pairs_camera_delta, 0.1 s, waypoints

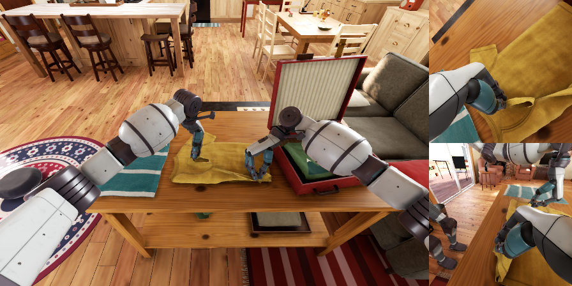R 169 127 732, -2 96 29, -100 -4 4, 0, tips 21 46 153, 31 64 155, 4 59 154. L -85 51 823, -9 98 18, -12 17 -98, 0, tips 21 -47 154, 30 -62 155, 7 -61 154. Base. Head 0 45. Camera 1449, 0 -71 -71

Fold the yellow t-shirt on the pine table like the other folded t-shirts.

R: position x=+1 y=+5 z=-8 rotation rx=+3.2 ry=+0.1 rz=+0.0 thumb thumb_x=+5 thumb_y=+36 thumb_z=-17 index index_x=-2 index_y=-24 index_z=-12 middle middle_x=+3 middle_y=-10 middle_z=-5 | L: position x=+2 y=+1 z=-1 rotation rx=+0.6 ry=+0.0 rz=-0.5 grip=+1 thumb thumb_x=+5 thumb_y=-37 thumb_z=-17 index index_x=-2 index_y=+25 index_z=-12 middle middle_x=+0 middle_y=+9 middle_z=-5 | base forward=+0 left=+0 turn_left=+0.0 | head pan=+0.2 tilt=+0.0
